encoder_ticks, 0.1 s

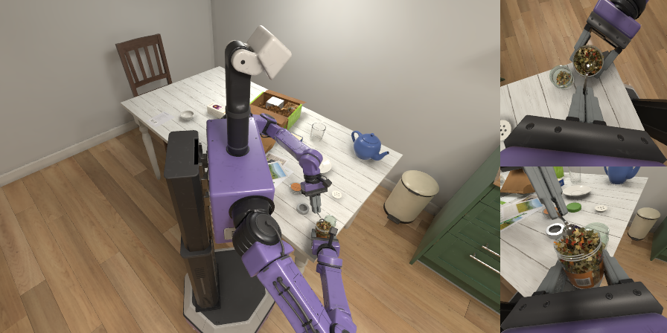R joints 64 65 71 122 143 2 -97, 390 -69 42, 30 83 -48, 95 -28 11, 63. L joints 44 45 114 128 39 78 -33, 377 11 101, 11 -54 -84, -99 -13 -5, 6. Torso joints 734. Base. Camera -16 -579 966, 13 70 -70, 99 -14 4
2776,2790,2851,3435,3670,2072,941,63,2547,2564,3344,3505,2493,2940,1678,6,734,0,0,2048

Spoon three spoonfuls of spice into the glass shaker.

2775,2790,2852,3435,3670,2072,941,51,2490,2618,3391,3529,2555,2846,1660,0,734,0,0,2048
